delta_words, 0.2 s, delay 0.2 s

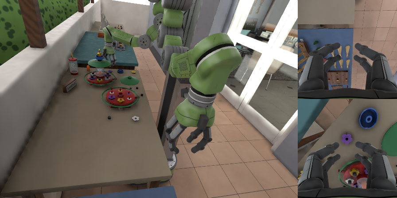R -263 532 1288, 1 100 0, 87 -1 -50, 40, tips 19 -28 146, 18 28 147, -18 28 146, -18 -28 146. L 145 341 315, 0 100 0, 99 0 15, 36, tips 18 26 146, 18 -26 146, -18 -26 146, -18 26 146. Base. Camera 611, 7 54 84, 99 -13 0

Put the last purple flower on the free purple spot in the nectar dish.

R right 8 down 26 away 14 cw 8 close 1t500501500i500500500m500500500r500501500 L right 0 tipaway 0 open 1t500500500i500500500m500500500r500500500 B500500500
